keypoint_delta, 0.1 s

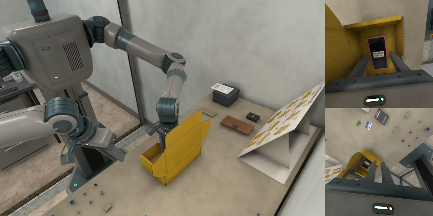R -192 516 434, 27 93 26, -92 17 36, 19. L -13 677 563, 0 100 0, -69 0 73, 80. Base. Camera 715, -5 60 80, 100 8 0

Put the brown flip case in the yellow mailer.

R500500500499499501499499501 L512433520495500496501500502 B500500500
